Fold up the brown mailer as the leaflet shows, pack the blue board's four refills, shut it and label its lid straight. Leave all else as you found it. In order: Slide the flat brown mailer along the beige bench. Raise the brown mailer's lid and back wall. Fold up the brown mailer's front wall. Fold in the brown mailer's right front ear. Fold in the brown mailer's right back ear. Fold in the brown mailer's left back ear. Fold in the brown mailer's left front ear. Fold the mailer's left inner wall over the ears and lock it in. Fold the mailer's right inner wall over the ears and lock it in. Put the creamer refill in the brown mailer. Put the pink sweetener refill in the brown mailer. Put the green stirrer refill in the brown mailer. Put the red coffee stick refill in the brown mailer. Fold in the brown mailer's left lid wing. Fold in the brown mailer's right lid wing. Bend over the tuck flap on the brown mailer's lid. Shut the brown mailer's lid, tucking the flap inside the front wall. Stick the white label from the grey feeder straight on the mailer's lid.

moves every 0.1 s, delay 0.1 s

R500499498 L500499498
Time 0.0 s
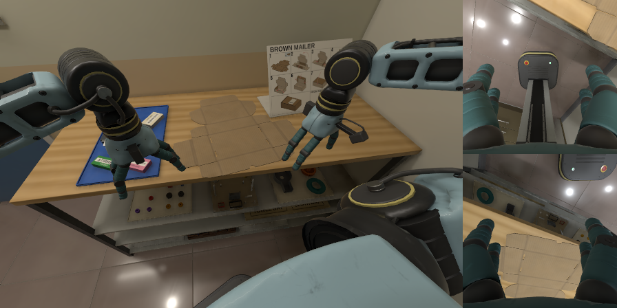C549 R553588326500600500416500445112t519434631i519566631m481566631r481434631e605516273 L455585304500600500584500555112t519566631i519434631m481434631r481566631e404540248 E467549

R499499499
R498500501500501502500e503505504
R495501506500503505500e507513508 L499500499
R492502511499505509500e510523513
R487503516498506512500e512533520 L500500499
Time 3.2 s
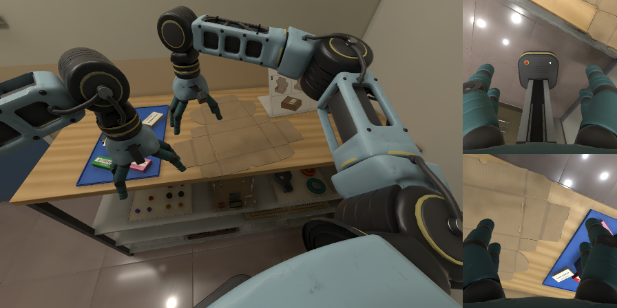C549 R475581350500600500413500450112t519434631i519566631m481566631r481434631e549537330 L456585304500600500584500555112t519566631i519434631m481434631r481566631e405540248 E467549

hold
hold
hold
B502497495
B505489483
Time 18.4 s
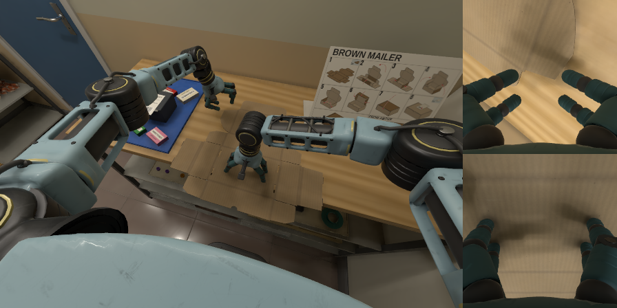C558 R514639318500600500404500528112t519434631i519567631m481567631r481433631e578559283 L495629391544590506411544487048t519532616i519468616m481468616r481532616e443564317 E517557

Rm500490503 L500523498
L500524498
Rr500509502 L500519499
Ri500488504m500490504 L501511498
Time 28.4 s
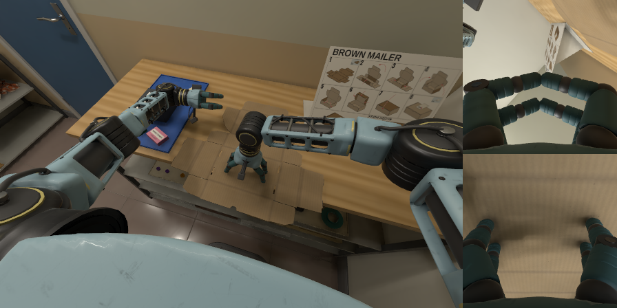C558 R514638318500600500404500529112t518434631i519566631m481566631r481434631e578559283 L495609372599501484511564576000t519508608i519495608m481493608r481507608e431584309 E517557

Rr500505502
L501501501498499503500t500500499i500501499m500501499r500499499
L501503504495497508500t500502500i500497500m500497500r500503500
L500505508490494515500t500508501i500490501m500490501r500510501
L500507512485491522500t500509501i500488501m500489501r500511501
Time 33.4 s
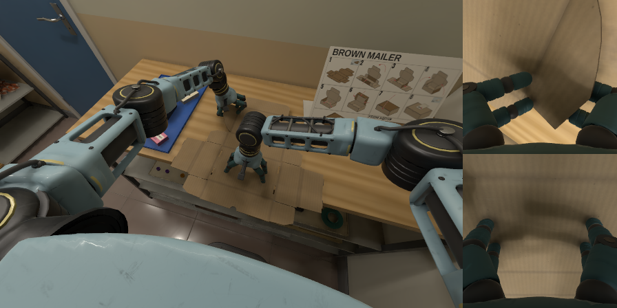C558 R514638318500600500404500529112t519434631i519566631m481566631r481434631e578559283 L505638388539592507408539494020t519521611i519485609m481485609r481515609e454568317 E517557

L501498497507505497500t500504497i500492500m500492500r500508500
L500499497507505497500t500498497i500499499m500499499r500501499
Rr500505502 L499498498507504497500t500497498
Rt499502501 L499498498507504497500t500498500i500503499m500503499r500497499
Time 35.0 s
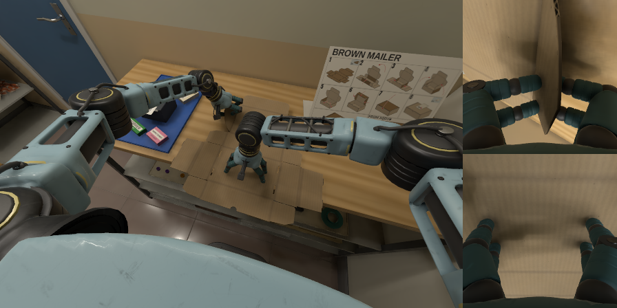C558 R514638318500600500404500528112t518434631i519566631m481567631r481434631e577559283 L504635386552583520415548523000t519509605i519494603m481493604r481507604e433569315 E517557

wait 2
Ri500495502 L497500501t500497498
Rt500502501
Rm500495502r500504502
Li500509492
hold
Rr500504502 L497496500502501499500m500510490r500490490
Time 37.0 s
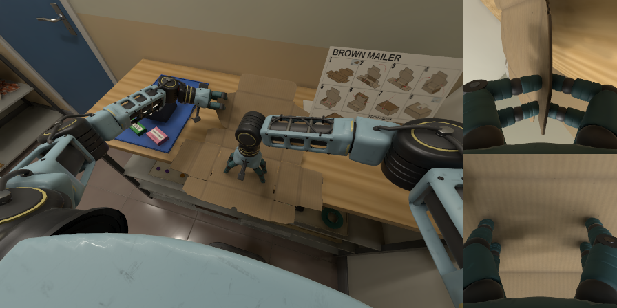C558 R514638318500600500404500527112t518434632i519566631m481566631r481434631e577559283 L499614375595532505473567569000t519510607i519496603m481494603r481507603e415580304 E517557

L490485485512519481500
Rt501502500i500494502r500503501 L489486484513518480500
L488487484513517479500
L488488483513517479500
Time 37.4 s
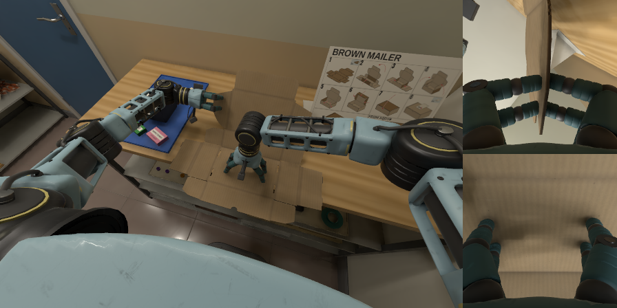C558 R514638318500600500404500527112t518434632i519566631m481567631r481435631e577559283 L496608368598510486506558581000t519510607i519496602m481494603r481507603e421584305 E517557

Ri500494502 L488488482514516480500t500497498i500507491
Rm500493502r500502501 L487489480515516481500m500509491
Rt501501500 L486489476518516483500r500490491
Ri500493502 L485490472521514486500m500509490r500489490
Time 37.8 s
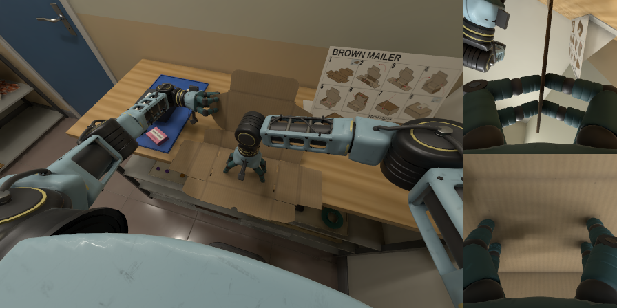C558 R514638318500600500404500526112t518435631i519567631m481567631r481435631e577559283 L493604361594492467534539586000t519510607i519496602m481494604r481508605e429585307 E517557

L484492468523512487500
Rr500501500 L482495466525510488500r500489489
Rm500492503 L481498464526507489500
Ri500492503 L483500467523504491500t500494494i500506496m500508493r500490491
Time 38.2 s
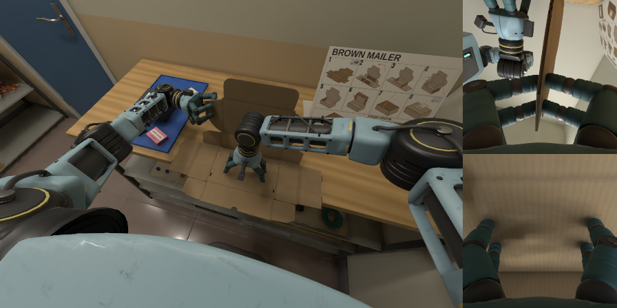C558 R513639318500600501404500526112t518435631i519567630m481567630r481435631e577559283 L489601350587490451549508587000t519511607i519496602m481494604r481508606e426586306 E517557

Rt502500500r500500501 L485502474518502493500
L490502490507501497500i500506495r500489490
Rr500499500 L496502509495500501500t500495495i500507493m500509491
Ri500492503m500492503r500499500 L502502524484499505500m500509490
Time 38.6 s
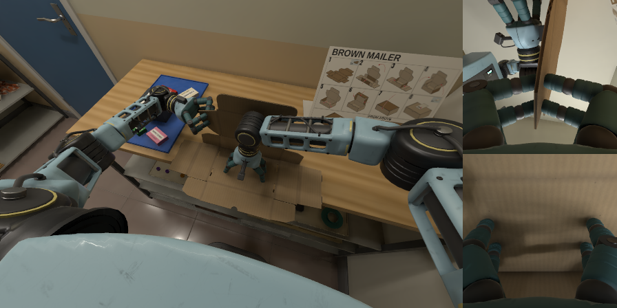C558 R514639318500600501404500527112t519434631i519567630m481566631r481435632e577559284 L487601342585494448551489585000t519510605i519495604m481494606r481508606e416588300 E517557

Rt501500501 L505503533477498507500t500496496i500507492
L507505536475495509500
Rt500500501r500499500 L508507535475492510500t500496497
Ri500492503m500492503 L508509533476488511500
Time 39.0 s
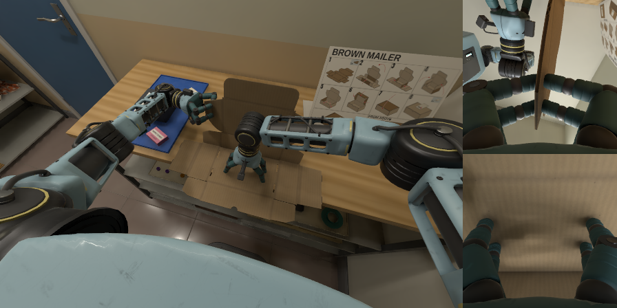C558 R513638318500600501404500527112t519433631i519566631m481566631r481435631e577559283 L490601353588489453548516586000t519510605i519495604m481494606r481508606e427586306 E517557

Rt500501500 L508511530477486512500i500508491r500490491
Ri500492503 L508512529478485513500
Rt500502500m500493503 L508514527479485514500r500490492
L507514524481486514500m500508492
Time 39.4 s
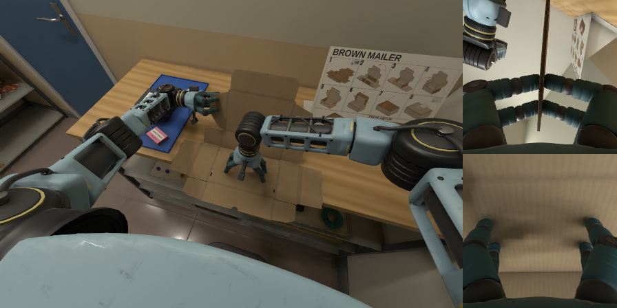C558 R514638318500600501404500527112t519433631i519566631m481565631r481434631e578559283 L494605364595492471530546584000t519510605i519495604m481494604r481508605e433584309 E517557

L506512519485489512500i500507492
Ri500493503 L504508513490492508500
Rt500503501
L501501503498498502500m500507493
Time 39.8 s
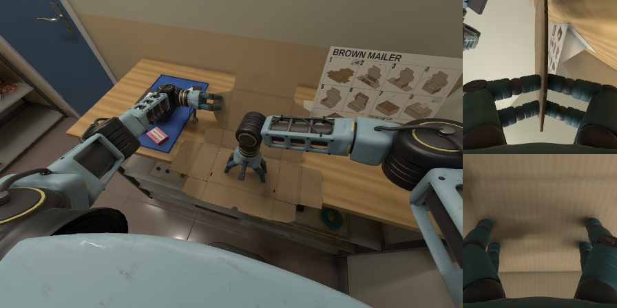C558 R514638318500600501404499527112t519433630i519565631m481565632r481434631e578559283 L496609371599500483513563577000t519509605i519496603m481495604r481508605e431584308 E517557

Rt500503502m500494503 Lt500497498
Rm500494502
hold
R503508498r500500499
R504504498i500494502
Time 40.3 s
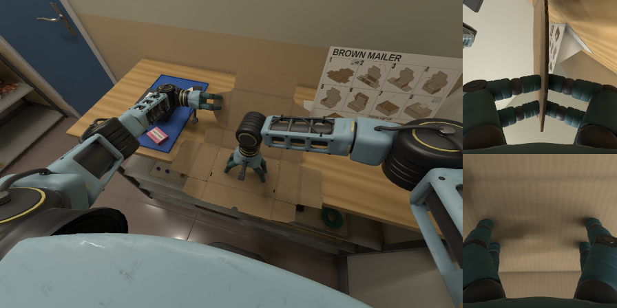C558 R514638318500600501404500527112t519433631i519566632m481565632r481434631e578559283 L496610371599501484511564576000t519510605i519496603m481494604r481508605e431584308 E517557

R506496497499501500500t500504502r500505502
R511484495500499500500t500508502i500489503m500490503r500511504 L500498500
R518476492500492500500t500512503i500481504m500481504r500519505
R527475487500481500500t500518503i500472504m500472504r500529504e528482491
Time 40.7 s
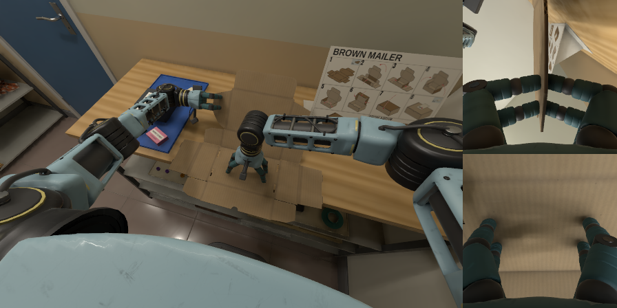C558 R515636317500600500404500527107t518438633i519561633m481561633r481438633e580558282 L496610371599501485511564576000t519509605i519496603m481494604r481508605e431584307 E517557

R535482483500472499500t500516502i500474502m500474502r500527502e532483488
R540488481500465499500t500492497i500511497m500511497r500489497e535486484
R542492481499462499500t500496498i500505498m500505498r500494498e537490480
R543493481499461500500t500490496i500519495m500519495r500481495e535491478 Li500507492
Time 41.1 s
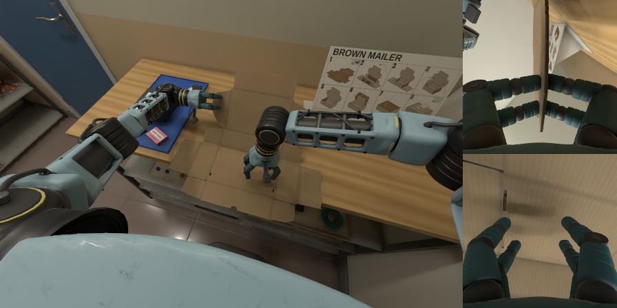C558 R526629312500600501400500497071t518452635i519539637m481539637r481461636e591551278 L496609371599501484511564576000t519510605i519496603m481494604r481508605e430584307 E517557

R544495482499461500500t500497498i500510496m500510496r500491496
R544497484499461500500t500498498i500507497m500507497r500494497
R546501489500461499500t500505500i500493500m500493500r500507500
R547506494500461499500t500502499i500499499m500499499r500502499
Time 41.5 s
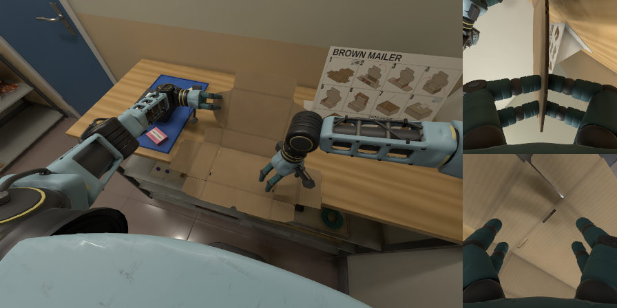C558 R541628306499600500413500451095t518444632i519555632m481555632r481445632e604549269 L496610371599501484511564576000t519510605i519496602m481494604r481508605e430584307 E517557

R549510498500461499500t500503499i500498499m500498499r500502499
R549511500499461499500t500502500i500501499m500501499r500499499
R545510501500464500500t500508501i500488501m500488501r500512501e516501478 Lr500491493
R536508501500471500500t500502500i500498500m500498500r500501500e512499483
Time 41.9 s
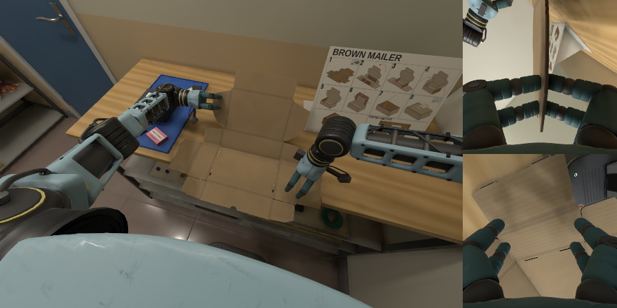C558 R559630305500600500446500416087t518448631i519551631m481552631r481449631e614549258 L495610371599501484511564576000t519509605i519496602m481494604r481508605e430584307 E517557

R524505500500480500500t500506500i500491500m500491500r500509500
R512502500t500498499i500504499m500504499r500496499
R504501499500496499500m500504499 L500499498
hold
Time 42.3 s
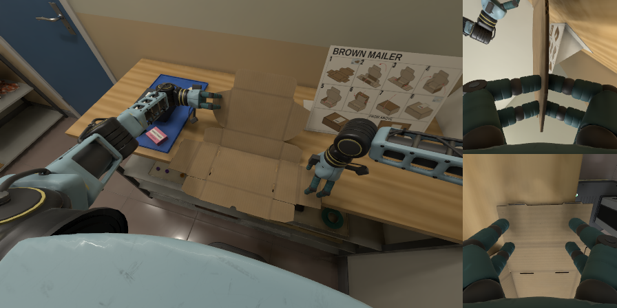C558 R569632306499600500472500404076t518453631i519545632m481545632r481455632e617549253 L495609371599501484511564576000t519510605i519496602m481494604r481508605e430584307 E517557

hold
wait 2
Lt500497499m500507494
R499500500
hold
